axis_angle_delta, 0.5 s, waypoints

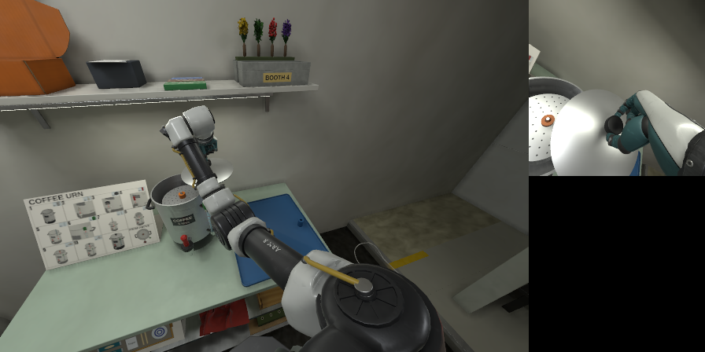R 647 -344 384, -1 0 -100, 88 -48 0, 19, tips 14 23 124, 15 69 125, 6 45 63, -10 42 56, -22 42 51. Base. Head -46 35. Camera 63 -68 747, 56 -59 -58, -72 -69 1

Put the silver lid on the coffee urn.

position: 3.1 10.6 -1.2; rotation: 0.46 -0.47 0.75 0.7; gripper: 0.4; thumb: 0.3 2.2 -0.6; index: 0.3 -2.2 -0.7; middle: 0.0 -0.1 0.0; ring: 0.0 0.0 0.0; little: 0.1 -0.1 0.1
base: 0.0 0.0 0.0
head: 0.1 0.0
